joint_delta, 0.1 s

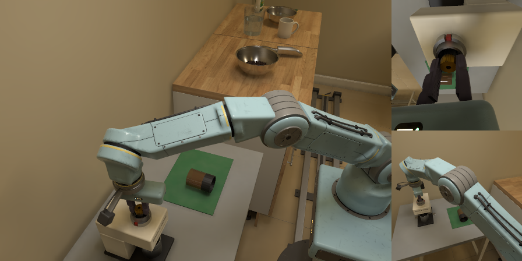R joints -36 55 -8 48 -21 93 82, 628 370 203, 0 0 -100, 98 19 0, 22. Torso joints 512. Base. Camera 340 717 813, 27 -71 -65, -94 -35 0

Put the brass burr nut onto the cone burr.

R481501441507549505736478 B500500500
